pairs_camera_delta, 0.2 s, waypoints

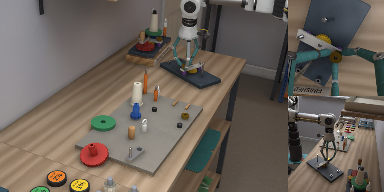R 177 -132 1714, -2 78 63, -85 32 -43, 26, tips 0 -19 198, 16 11 198, -18 8 199. Base. Camera 746, 6 -88 -47

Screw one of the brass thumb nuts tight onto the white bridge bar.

position x=+0 y=+0 z=+0 rotation rx=+0.9 ry=-28.6 rz=-23.1 grip=+3 thumb thumb_x=+0 thumb_y=-2 thumb_z=+0 index index_x=+1 index_y=-1 index_z=+0 middle middle_x=+0 middle_y=+1 middle_z=-1 | base forward=+0 left=+0 turn_left=+0.0
